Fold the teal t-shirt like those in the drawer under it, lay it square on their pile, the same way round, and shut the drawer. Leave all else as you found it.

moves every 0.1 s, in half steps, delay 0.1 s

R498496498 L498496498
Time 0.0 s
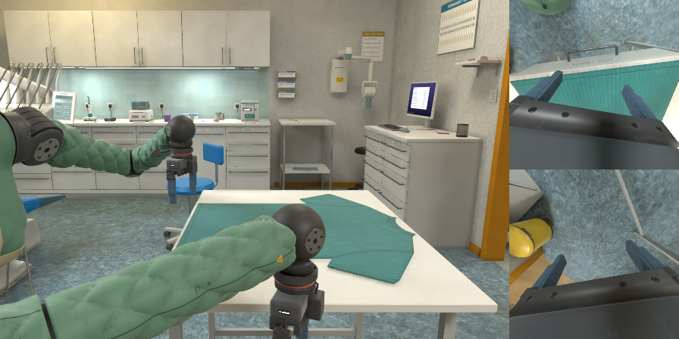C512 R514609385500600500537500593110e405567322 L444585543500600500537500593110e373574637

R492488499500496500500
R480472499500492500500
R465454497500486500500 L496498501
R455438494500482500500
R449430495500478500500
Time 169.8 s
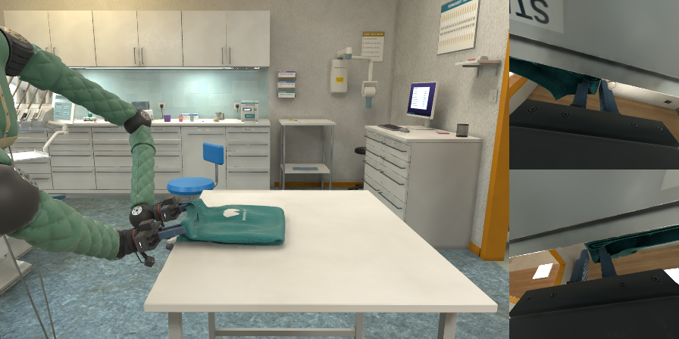C512 R450597506596474495506500600020e389546402 L453597569596474495506500600020e371534668

R455508496501500504503 L456506502502498502503
R453504494501500506500e470522486 L452506502501500504500e487504510
R451504494501498508500e459530477 L450504503499500508500e489498512
R449502495501498510500e463524479 L450502505501500510500e486494514
R451500494501500510500e478512485 L452500504502500512500e484494516
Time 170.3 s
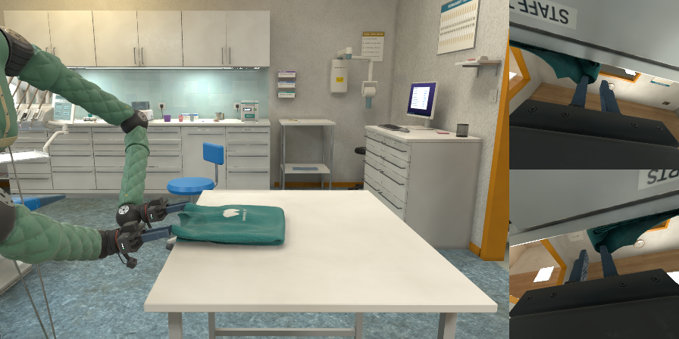C512 R437599505598481495505500600023e380552396 L440599570598480495505500600023e366534672

R451500494500500512500e484506488 L452498504502500514500e484492518
R453502496500500512503e486506488 L454500504500500512503e484494516
R463500497501500510500e491504491 L462500503499500510500
R471498496501500508500 L472500502501500508500
R483498496 L484498500
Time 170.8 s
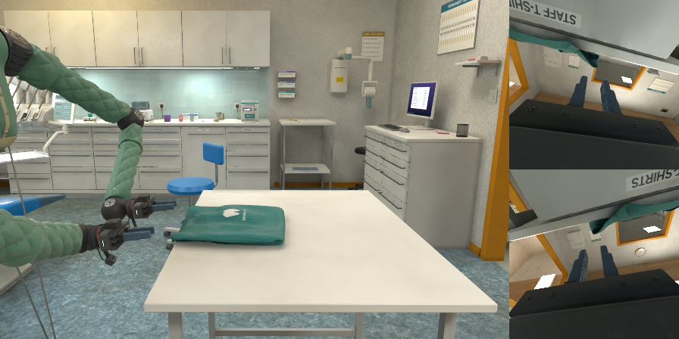C512 R426599504599491495505500600026e377553392 L430599571599491495505500600026e362533676

hold
hold
L500496498
hold
hold
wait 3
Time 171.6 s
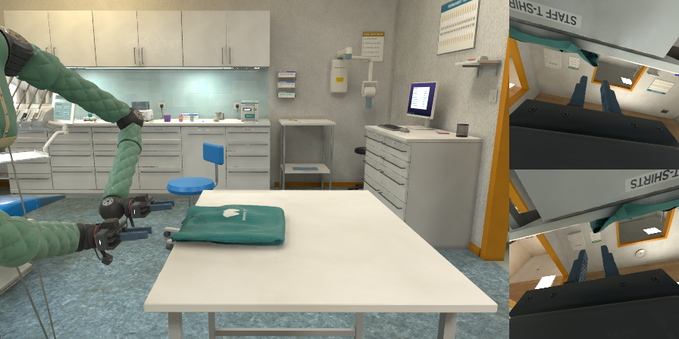C512 R426599504599491495505500600026e376553392 L429599572599491495505500600026e361533677

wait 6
R502490498499498506500 L496502497506502499500
R504482497498494512500 L493506495514502496503
R508472499496490519500 L489512495523504493500
R510466501497486525503e516454468 L487518494529506492500e513502490
R510464499496486527500e519446463 L487518492531508492500e515500490
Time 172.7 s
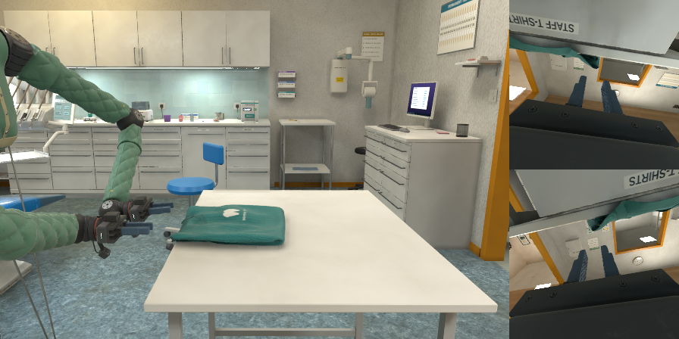C512 R428594504600505502498502600026e378546386 L427603571599488490508484598029e362533676

R508466499496486527500e516446466 L489518491531506492500e511502490
R510464499496486527500e514446466 L487518494531506492500e509502491
R508462501496486527500e514444470 L487518494531506492500e513502490
R508464499496486527500e514444470 L487520494531506492503
R508464499496486527503e516440472 L487518492531508492500
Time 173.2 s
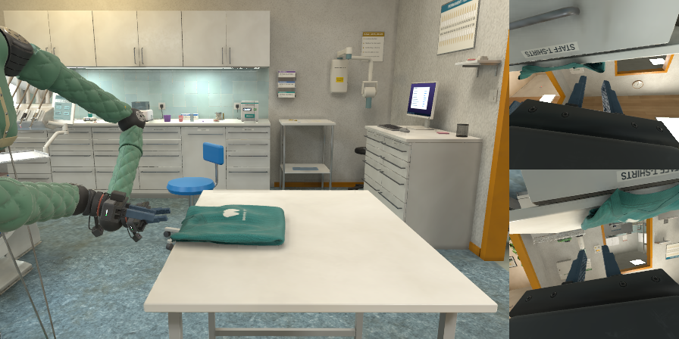C512 R430585505594531514484505599029e382532377 L425608569597485480511455588029e365533674

R508466499496486527500e517438476 L487518492531508492500
R508464499496486527500 L487520494531506492500
R510464499496486527500 L487520492531506492500
R510464501496486527500 L489518491531506492503
R512466498494486527500 L491518491531506492500
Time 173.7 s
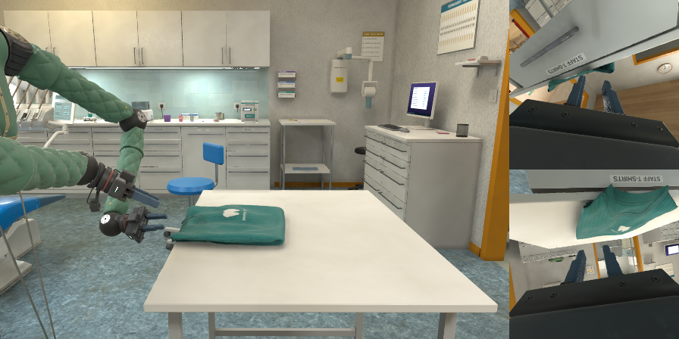C512 R433576505581554524470504595032e385515370 L422614567594485470512430570035e366533673

R512466500494486527503e523428489 L493518491531506492500
R514468502494486527500e526424495 L495516491529506492500e502502498
R516470500493484525500e524426497 L497516492527506494500e502502498
R516470500489480520500e522428499 L497514494522504495500e507502493
R512476500486476514500e523432509 L497510492514504496500
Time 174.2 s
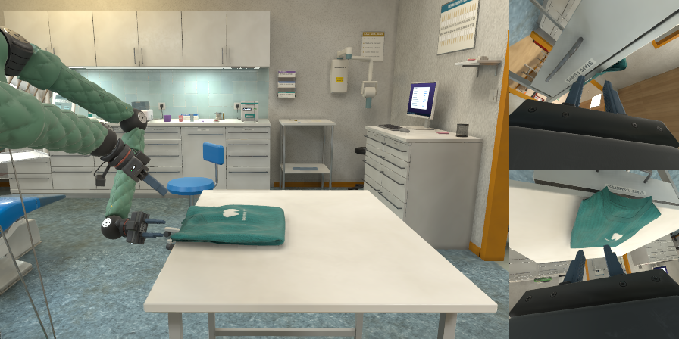C512 R438569505562573529455502589035e391496368 L421620565592488461510414550035e367534672

R514476500483474510500 L499510492512504496500e501506494
R516478500481474511500 L501510492512502496503e496510497
R516478502481474511503 L499508494512502496500
R518480502481476511500 L501508494512502496500
R520480499482476513500 L503508492512502496500
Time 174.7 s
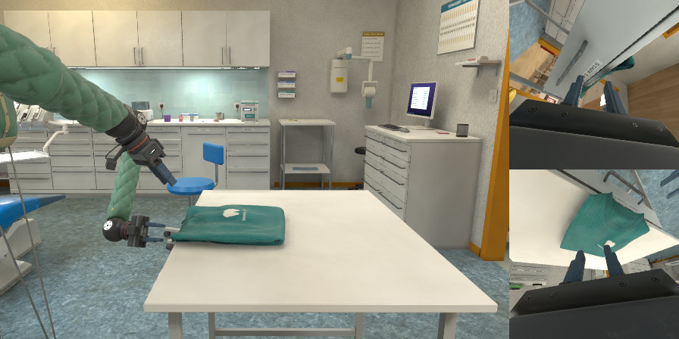C512 R443563506547583529434511575038e397477372 L421623564590490458508408539038e367535671

R520478499483474512500 L503508492512502498500
R520478499481474511500 L503508492512504498500
R522480499481474511500 L505508491514504496500
R522480499481474511500 L505508491514502496500
R522480499483476510503 L505508491512502496500
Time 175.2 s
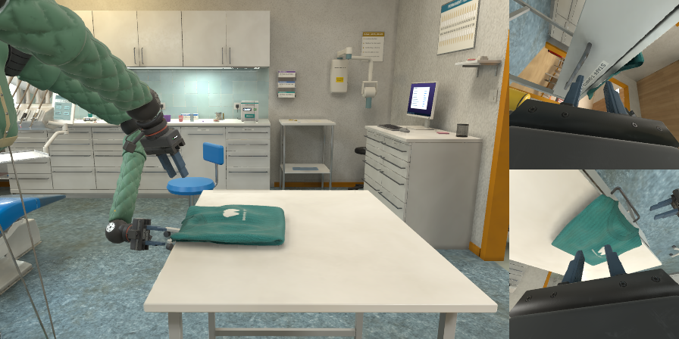C512 R449558506531592524417514554038e402461379 L423626562589492455506404528038e368536669

R522480499483476510500e524458541 L505508493512502496500
R524480499481474511500 L505506493512502496500
R524478499481474511500 L505506491512502498500
R522478497483476510500 L505508491512502498503e501508494
R522476497483474510500 L505508489514504496500
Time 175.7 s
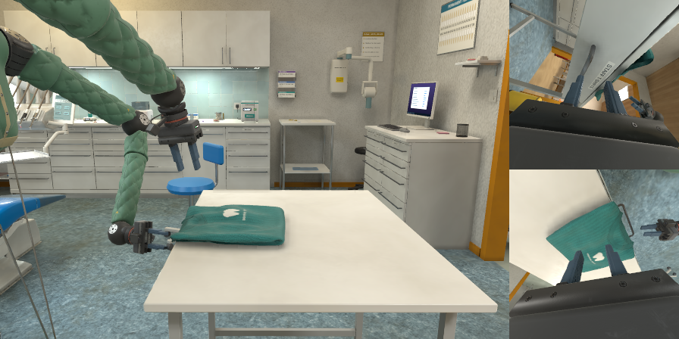C512 R457553506517598514405512530041e407451389 L425629560588495452504402517041e369536668

R522478497481474511500 L503508492512504496500
R524478499481474511500 L505506491512502496500
R524478499481476511503 L505508491512502496500
R524478497481476511500e523490549 L507508491512502496500
R524480495483476510500e521488548 L505506491512502496500
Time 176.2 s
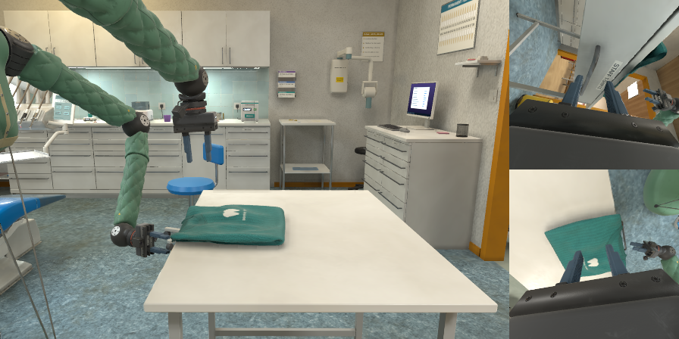C512 R464548506505600499400505505044e412446399 L427632558586498449501400506041e371537666

R518484496487480508500e517496540 L503504494510502499500
R512486498491486505500 L501502496508502499500
R504490497494492503500 L499500496
hold
R498496498
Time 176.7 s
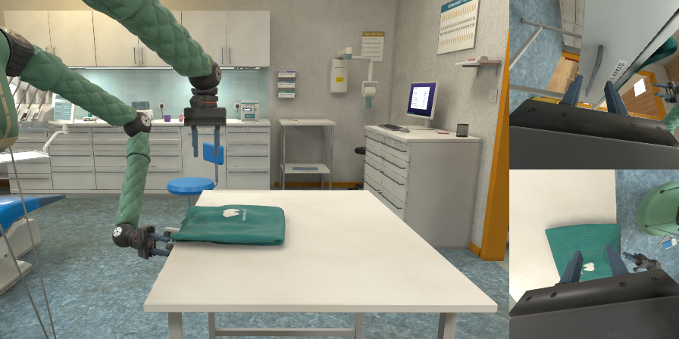C512 R467545506500600492400500493044e414443404 L427633557586500448500400500041e372537666

hold
L500496498
L507498495
L515498490502500500497
L524496483
L531496478
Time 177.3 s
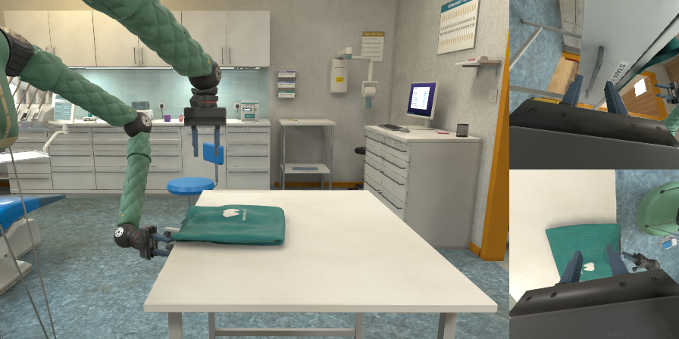C512 R467545506501600492400500493044e414443405 L431633555586500448500400500038e373537664

L533496477e525504472
L533496477e526502470
L526498482
L518498487
L509496493500500500497
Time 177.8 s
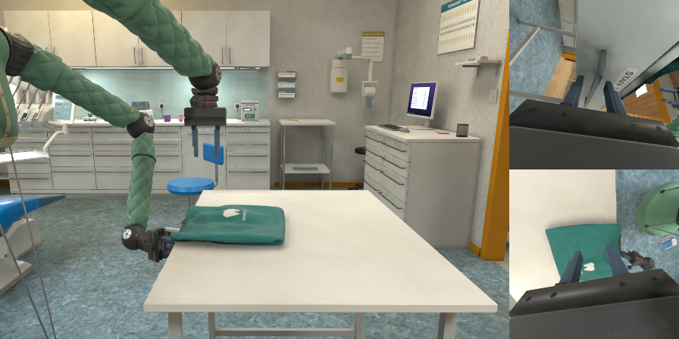C512 R467545506500600492400500493044e414443405 L439633550586500448500400500038e378537659

L502496498500500500497
hold
L498498500500500500463
hold
hold
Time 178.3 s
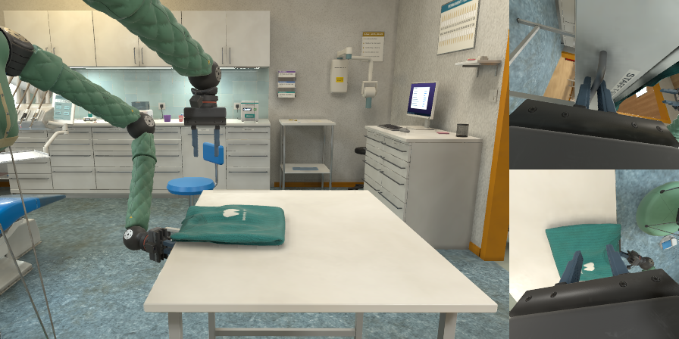C512 R467545506501600492400500493044e414443405 L439633550586500448500400500010e378537659

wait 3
L496496499
L490496497
L480496499
L469496498
R496496497 L456496500
L445496499
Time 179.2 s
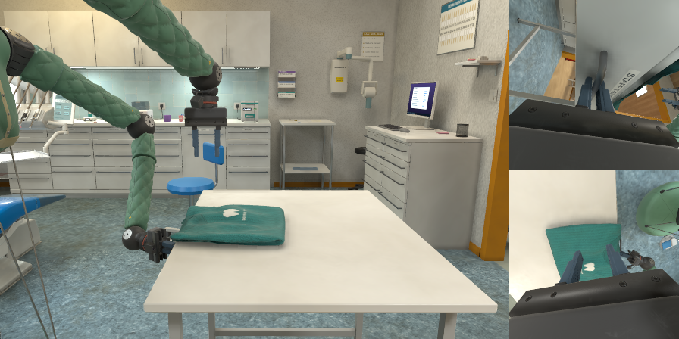C512 R467546506500600492400500493044e414443404 L437633550586500448500400500010e376538661

L437496500
L431496499
L425496500
L417496501500500500500
L413496500
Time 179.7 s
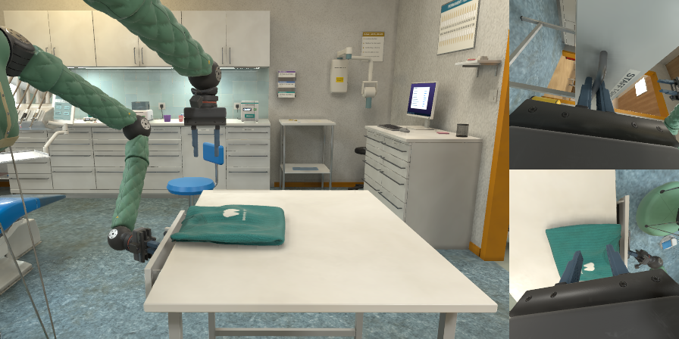C512 R467545506501600492400500493044e414443404 L422633550586500448500400500010e369541664

L409496500
L409496500
L409496500
L411496500
L411496500
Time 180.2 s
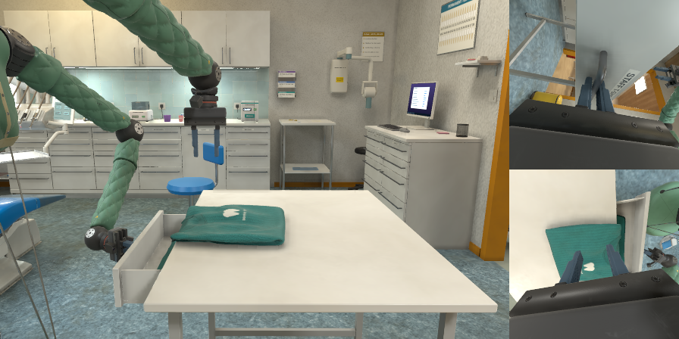C512 R467545506501600492400500493044e414443404 L401633550586500449500400500010e360546668

L409496500
L415496501
L419496501
L425496500
L430496501
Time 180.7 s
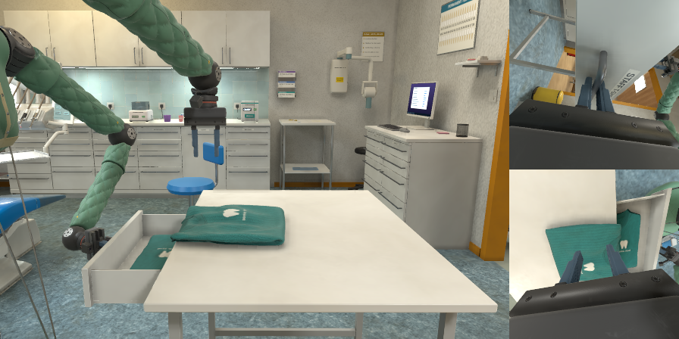C512 R467545506501600492400500493044e414443404 L381633551586500449500400500010e351550670

L437496500
L443496500
L452496500
L458496500
L466496501
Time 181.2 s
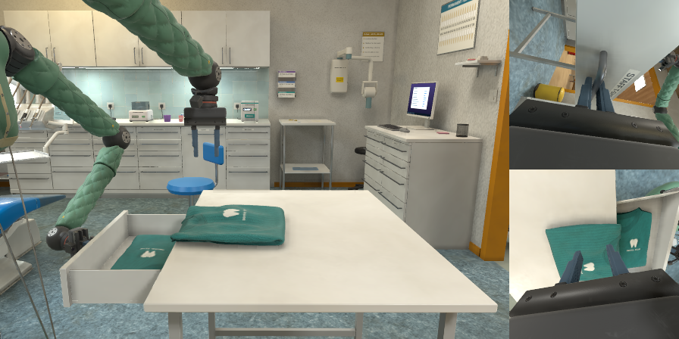C512 R467545506501600492400500493044e414443405 L369633551586500449500400500010e346553671

L472496500
hold
hold
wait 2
L486496500
L480496501
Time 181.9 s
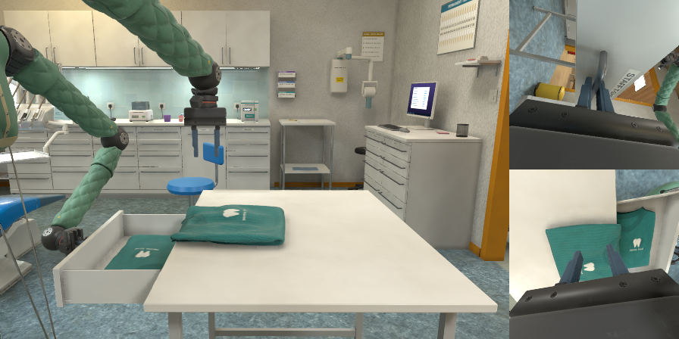C512 R467546506500600492400500493044e414443405 L366633551586500449500400500010e345553671

L478496499
L478496499
L476496499
L476496499
L478496499
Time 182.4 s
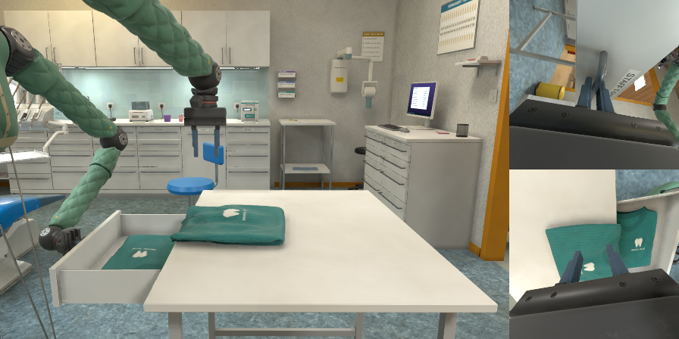C512 R467545506501600492400500493044e414443405 L363633551586500449500400500010e343554672

L478496501
L478496499
L476496499
L476496499
L478496499
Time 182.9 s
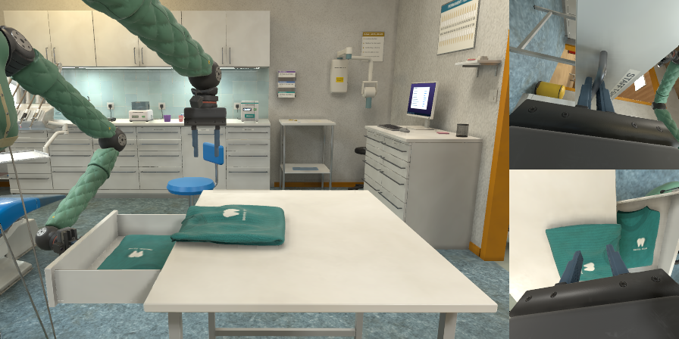C512 R467545506501600492400500493044e414443405 L360633551586500449500400500010e342555672

L478496501
L478496501
L478496499
L476496499
L476496499
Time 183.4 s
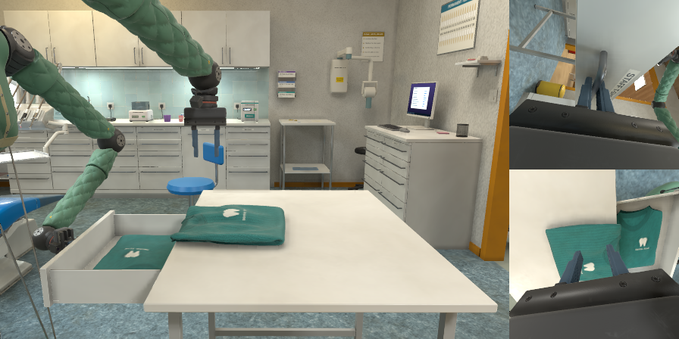C512 R467545506500600492400500493044e414443405 L357633551586500449500400500010e340555672

L476496499
L476496499
L478496501
L478496501
L478496501
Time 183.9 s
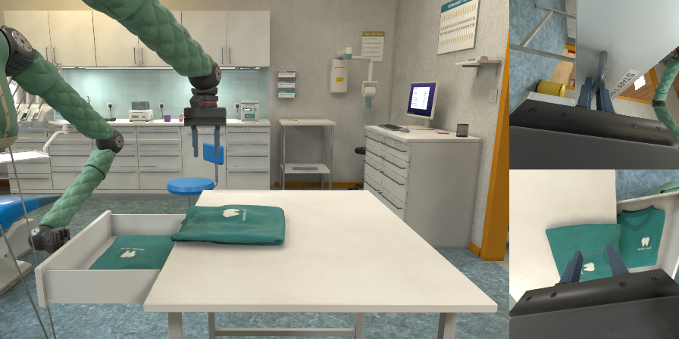C512 R467545506501600492400500493044e414443405 L354633551586500449500400500010e339556672

L476496499
L478496499
L476496499
L476496499
L476496501
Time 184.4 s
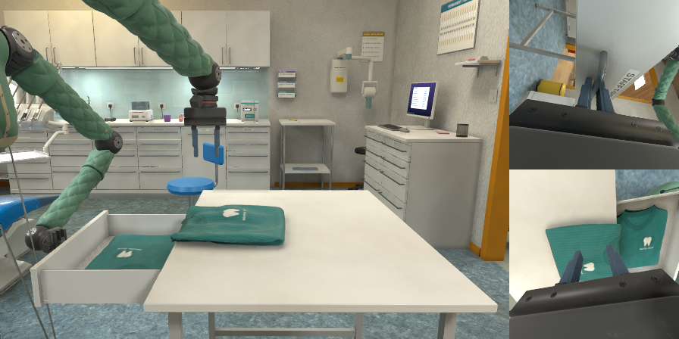C512 R467545506501600492400500493044e414443405 L350633551586500449500400500010e337557672

L478496501
L478496501
L476496501
L476496499
L472496500
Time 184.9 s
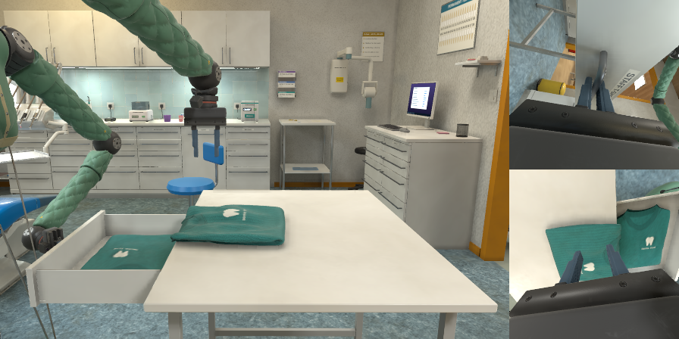C512 R467546506500600492400500493044e414443405 L348633551586500449500400500010e336557672

L498498498500500500500
hold
hold
hold
hold
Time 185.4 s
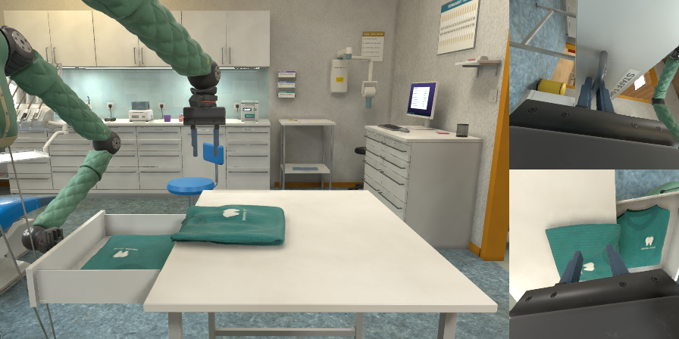C512 R466545506501600492400500493044e414444405 L348633551586500449500400500010e336557672

L498498498500500500530
hold
hold
L498496498
hold
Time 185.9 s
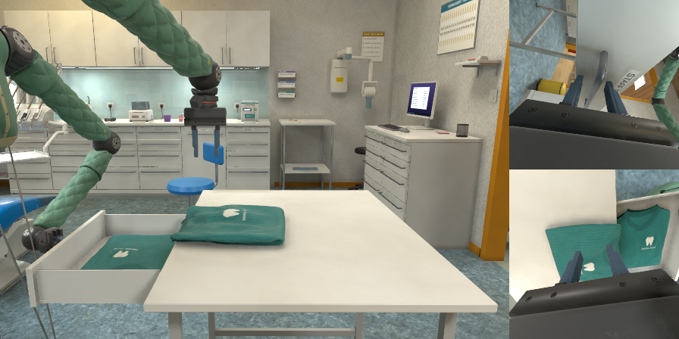C512 R467545506501600492400500493044e414444405 L348633551586500449500400500040e336557672

hold
hold
R500500498 L481498511
R504502497 L461496523
R508506499 L453480543502502502500e465472539
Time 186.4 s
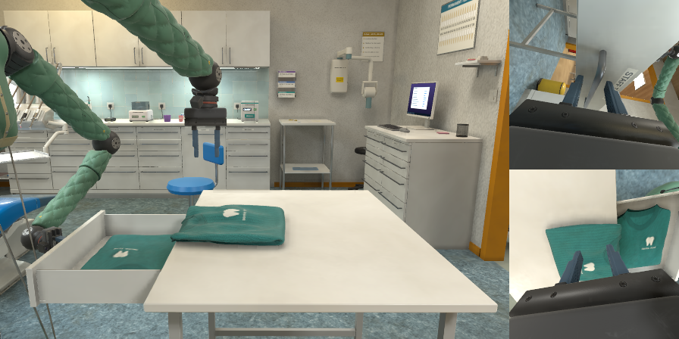C512 R468546506500600492400500493044e414444405 L344633554586500449500400500040e333557674

R510508501 L459462556503502504500e454448563
R510510501502502500500 L478444563505504505500
R512512498 L498430563505506509503
R514512496 L512424559505506509500e472390578
R512512498 L516422558507506509500e454382577
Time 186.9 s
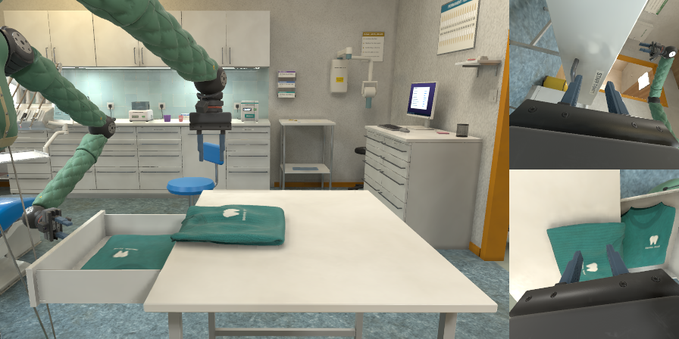C512 R471550506500600492400500494044e416447406 L340618570583508446507400496043e323535693

R512510498 L522424558507506509500
R512510498502502500500 L529426553505506509500
R514514498 L547438538506502513500
R516514500 L564448528508498517500
R518514500 L575458518509492523500
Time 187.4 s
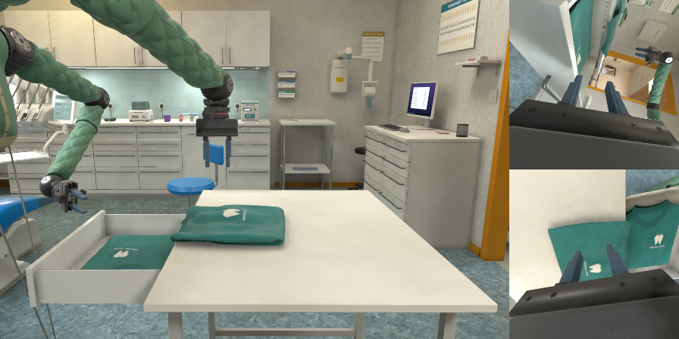C512 R476554507500600493400500495044e417451408 L352600583580522444519403488043e313505707

R518514500502502498500 L582464511510488529500
R516514500 L588468506510486529500
R516516500500502500500 L591470502510486527503
R516516500500502500500e511518525 L591474500510488527500e528478500
R516514500e511516523 L591474502510488527500e540480497
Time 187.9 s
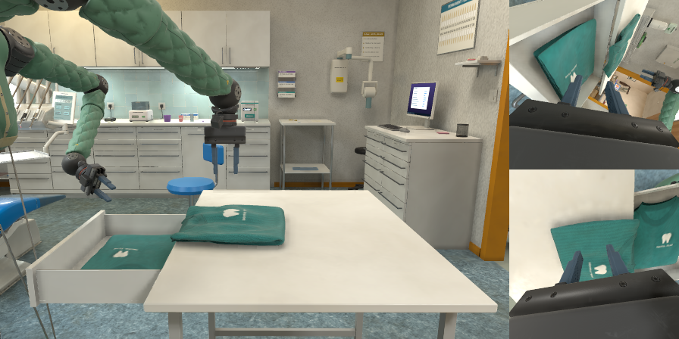C512 R481559507500600494400500497044e418454411 L376593585576548457546412484044e314494710

R516512500502502500500e509520521 L593472500510486527500e544488494
R516514500 L591474500510486527500e550490493
R516516500 L589474498510488529500
R516514500 L586474497508488529500
R516514500502502500500 L586478495508486527500
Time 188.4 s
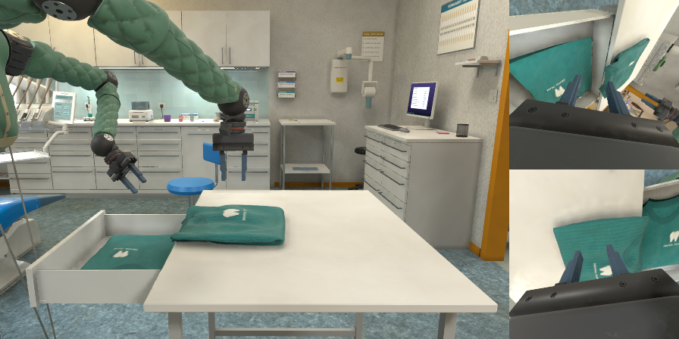C512 R486564508500600494400500498044e420458414 L402586586565570470569429484046e328491707

R518514500 L588478492510488527500
R518516500 L589480488510490527500e600484466
R516516500502502498500 L593482486509490523500
R518516500 L590486482507492521500
R518514500 L588488476507494521500
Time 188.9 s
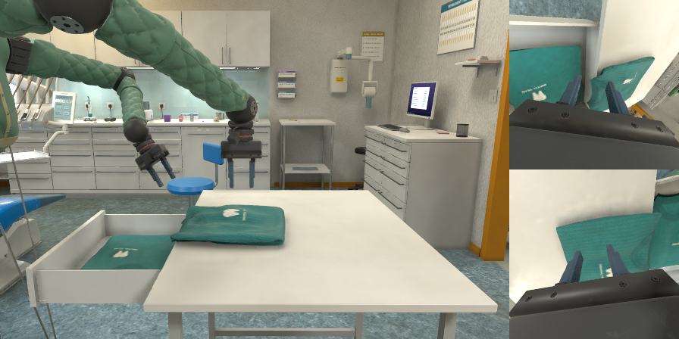C512 R492569508500600496400500499044e421463417 L428582583549585481584448486046e351487699

R516514500502502500500 L587488474507496519500e600484446
R516516500 L589490472507496519500
R518516500 L589490470507494519500
R518516502 L587492470506494517500
R518516500502502500500e508526533 L587492470506494517500e588490432
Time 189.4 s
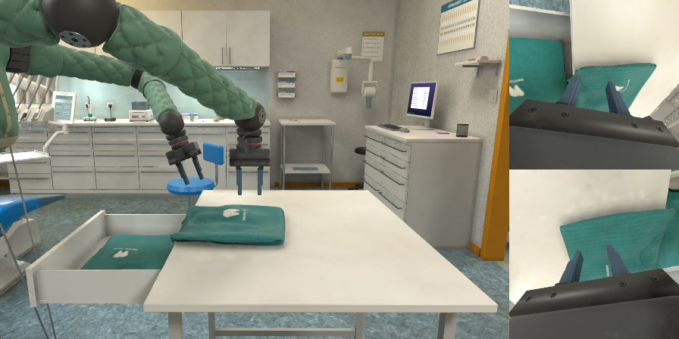C512 R498574509500600497400500500044e422468421 L453580576533593488593465488046e376484685

R516516500 L587492470507494519500e587490426
R518514500 L587490470507496519500e584496420
R518516502500502498500 L587494470507496519500e582498416
R520518501 L591498470507494519500
R522518499502502500500 L587502472506494515500
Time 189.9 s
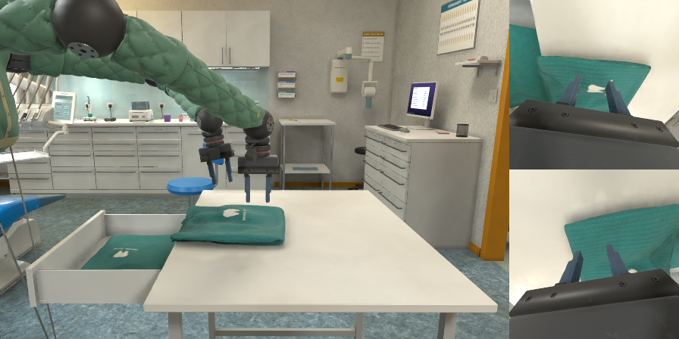C512 R504580509500600497400500502044e424472425 L479579568515599495598485491046e397481665

R522518501 L587508472506496511500
R524522501502502500500 L585518472503498508500e560526407
R526524501 L585524472503498508500e559532399
R526524501502502498503 L587528474503498508500e554540394
R527528502502504500500 L587530472503498506500e555546384
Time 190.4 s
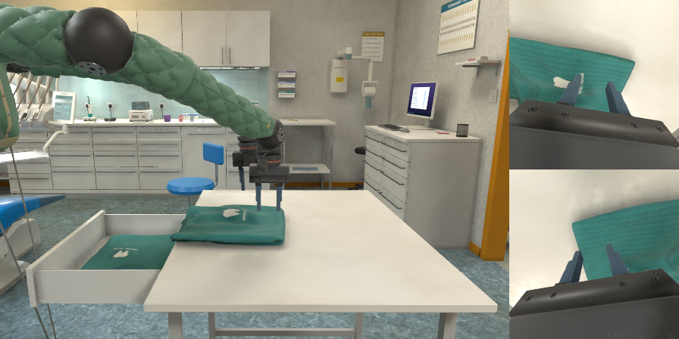C512 R511587510500600499400500503044e425479432 L503585561504600498600495493046e412486642

R528522500 L582530477503498506500e547546383
R522520501 L566524479503498504500
R514512500502500498500 L547516486503498504500
R506502499 L521506493
L504498497
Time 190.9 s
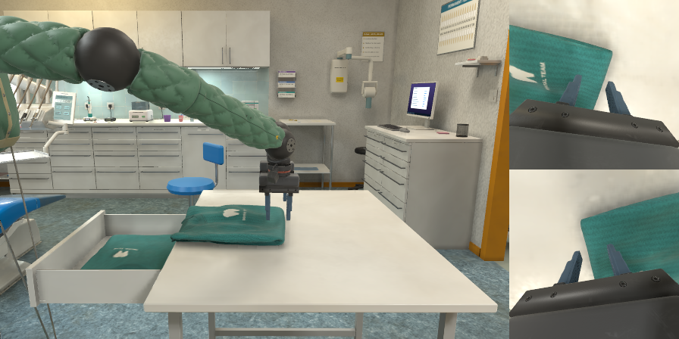C512 R517592511499600500400499505047e425485437 L519592556499600500600501495046e419492624

hold
hold
R498506498 L500506498
R500516498500502500500 L502516498
R500526500 L504528497502502498500
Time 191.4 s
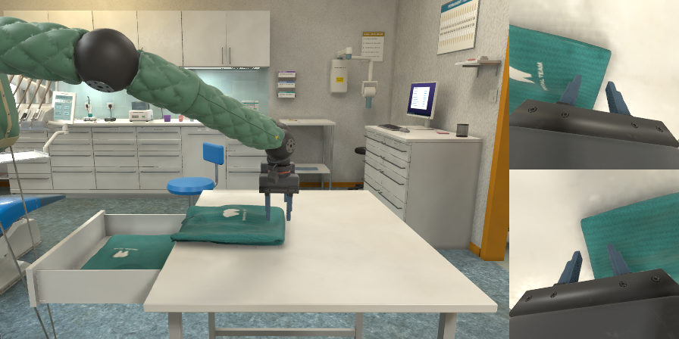C512 R517594511500600500400500506047e425487438 L520593556500600500600500495046e419494623

R500532502 L504534499
R498534500500502498500 L502536500500502500500
R498532500e498544547 L504534499500502500500
R498526498 L502528500
R500516500 L500518500502502498500
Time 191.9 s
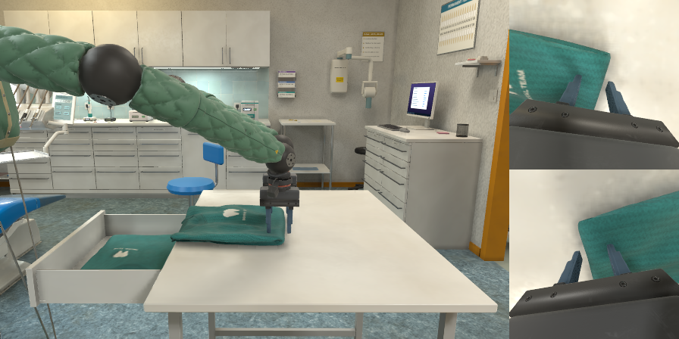C512 R518604511500600500400500507047e424492442 L521604557500600500600500493046e419500618

L500506498
R496498499
R496496497500502500500 L498496498500500500500
R498498498
hold
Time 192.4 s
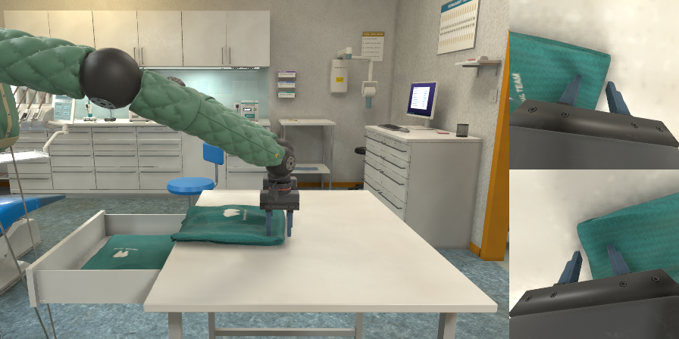C512 R518605511500600500400500508047e424494443 L522605557501600500600499492046e419501618

hold
hold
R496498499 L496498499
R496500499 L496500499
R498502498 L498502498
R498502498 L498502498
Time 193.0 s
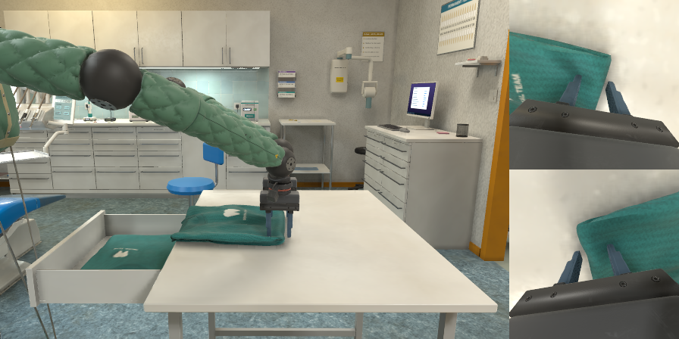C512 R518606512500600500400500508047e424494443 L522605557501600500600499492046e419501617

L498502498
R498500498 L498502498
hold
hold
R498502498 L498502498
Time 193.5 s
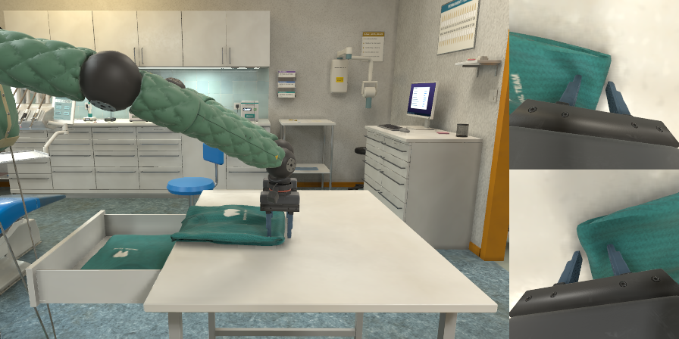C512 R518606512500600500400500508047e424495444 L522606557500600500600500492046e419502617

hold
hold
hold
R496500499500500498495 L498502498500500498496
L496502499
R496502499
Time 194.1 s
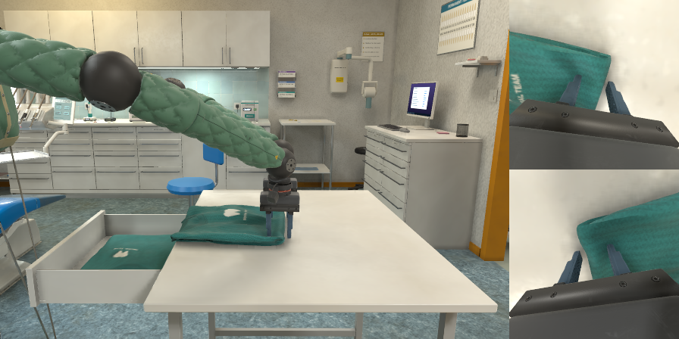C512 R518606512500600500400500508046e424495444 L522606557500600500600500492042e419502617

hold
R498502498500500500496 L496502499500500500496
R496502499
L496504499
hold
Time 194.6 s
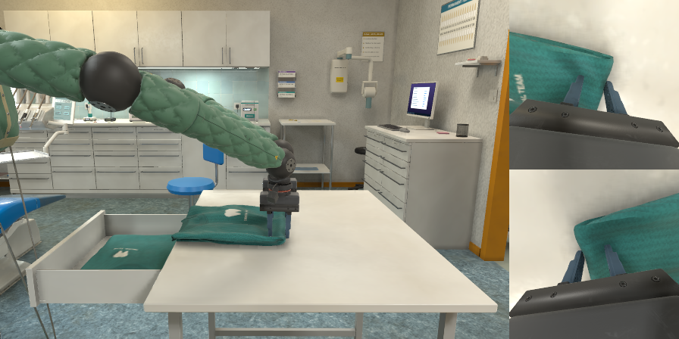C512 R518606512499600500400499508038e424495444 L521606557500600500600500492038e419502617

R496500499 L496502499
hold
hold
hold
R498502498
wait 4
R496500499
hold
R498502498
hold
hold
hold
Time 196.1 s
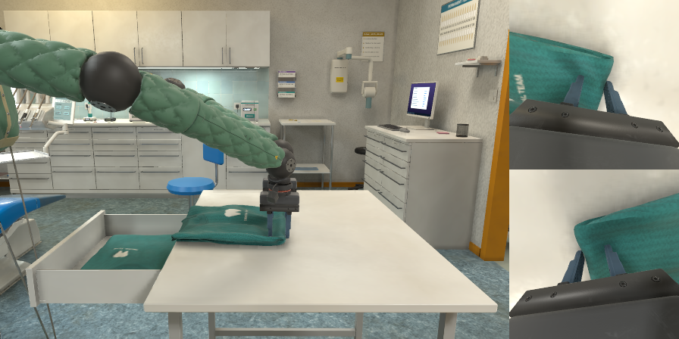C512 R518606512499600500400499508038e424495444 L521606557500600500600500492038e419502617

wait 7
L496504499
hold
hold
hold
R496500499500500498495 L496502499500500498495
hold
R496502499 L494504501500500500495
hold
R496502497500500500495 L496502499500500498495
